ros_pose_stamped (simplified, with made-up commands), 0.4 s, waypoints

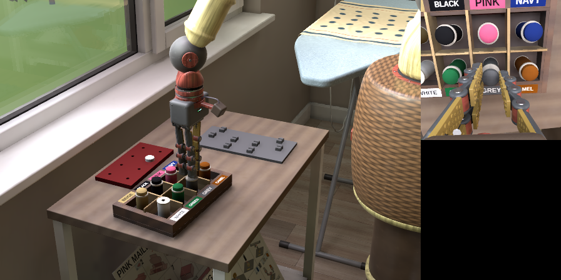R 515 313 833, 0 0 -100, -10 -99 0, 23. Camera -85 1468 1541, 39 -81 -44, -90 -43 -1
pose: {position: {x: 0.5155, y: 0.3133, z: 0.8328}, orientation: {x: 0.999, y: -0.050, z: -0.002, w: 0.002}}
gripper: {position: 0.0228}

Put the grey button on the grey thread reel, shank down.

pose: {position: {x: 0.5153, y: 0.3133, z: 0.8208}, orientation: {x: 0.999, y: -0.050, z: -0.002, w: 0.002}}
gripper: {position: 0.0161}
